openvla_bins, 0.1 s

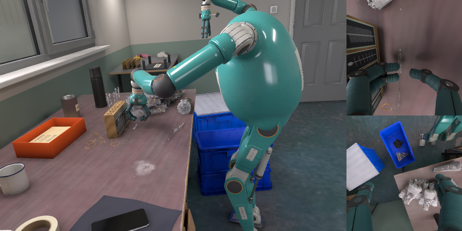R 219 -522 1726, 8 93 35, -32 36 -88, 126, tips 0 -75 146, 12 74 147, -12 74 147. L -180 24 1365, -6 92 38, 99 11 -10, 18, tips 0 18 130, 12 -17 131, -12 -17 131. Base. Camera 1273, -8 -93 -35

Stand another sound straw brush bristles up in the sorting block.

128 128 128 128 128 128 255 128 128 128 128 128 128 128 128 128 127 131 129 127 127 129 36 128 128 128 128 128 128 128 128 128 128 128 128
